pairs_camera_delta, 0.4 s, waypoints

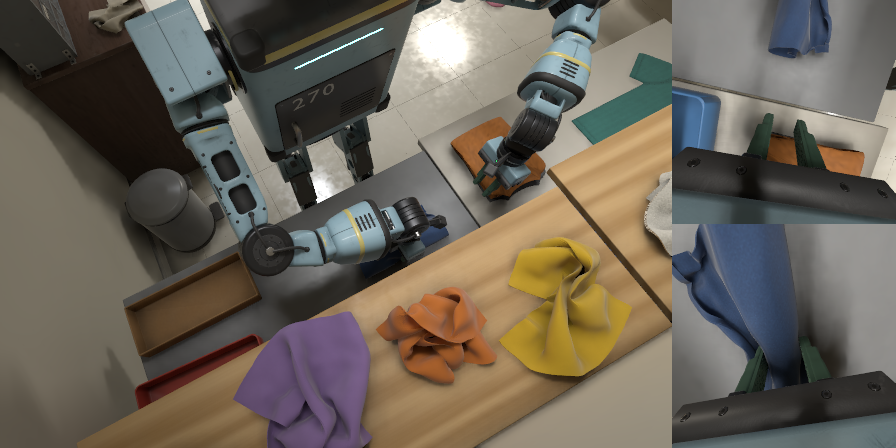R 166 66 1073, 6 37 93, 47 81 -35, 40. L 365 -95 1028, -18 47 86, -47 -81 35, 28. Base. Camera 1045, -6 -37 -93

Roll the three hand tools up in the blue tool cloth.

R: position x=-2 y=-6 z=-15 rotation rx=-0.2 ry=+0.2 rz=+0.7 grip=-1 | L: position x=-1 y=+0 z=+1 rotation rx=-0.1 ry=-0.1 rz=-0.4 | base forward=+0 left=+0 turn_left=+0.0
